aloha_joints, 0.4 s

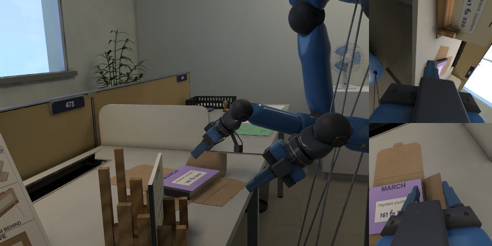R joints -13 -18 127 -33 -77 46, 439 -253 824, 58 -41 -70, -57 -82 0, 60. L joints 12 -37 141 31 -64 48, 360 168 857, 69 -33 -64, 58 -29 77, 0. Torso joints 608. Base. Camera 563 948 1176, -6 -98 -20, -100 7 -4
[0.206, -0.644, 2.457, 0.545, -1.120, 0.846, 0.00, -0.230, -0.314, 2.208, -0.577, -1.345, 0.810, 0.64, 0.608, 0.000, 0.000, 0.000]

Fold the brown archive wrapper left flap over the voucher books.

[0.207, -0.644, 2.457, 0.545, -1.120, 0.846, 0.00, -0.241, -0.298, 2.210, -0.575, -1.369, 0.810, 0.64, 0.608, 0.000, 0.000, 0.000]
